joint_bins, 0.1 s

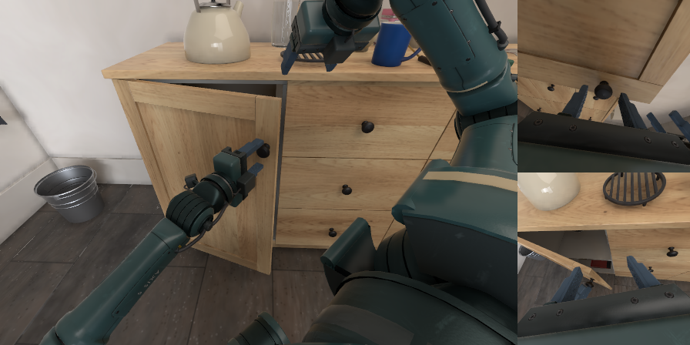R joints 109 88 -59 128 76 -109 57, 360 -437 865, 64 -37 -67, -49 -87 1, 80. L joints 50 -14 -70 78 -148 16 -78, 407 -349 678, 25 -97 -1, 0 -1 100, 56. Torso joints 22. Camera 92 -59 963, 58 -54 -61, -68 -73 0

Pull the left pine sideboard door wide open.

128 128 128 128 128 128 128 186 130 124 127 121 130 125 128 110 128
